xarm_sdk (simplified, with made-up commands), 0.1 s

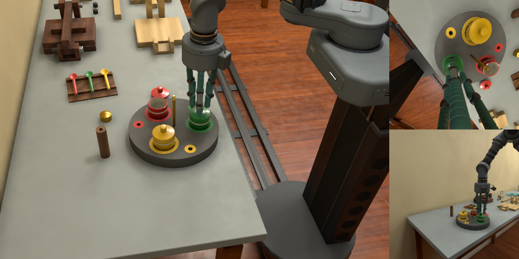R 490 52 983, 0 1 -100, 97 26 1, 31. Base. Camera 677 845 1647, -16 -72 -68, -98 19 3
arm.set_servo_cartesian([489.7, 51.8, 983.0, 179.6, -0.7, 105.1])
arm.set_gripper_position(204)
base.move(0.0, 0.0, 0.0)

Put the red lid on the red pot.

arm.set_servo_cartesian([502.8, 33.3, 1004.6, 179.7, -0.5, 105.1])
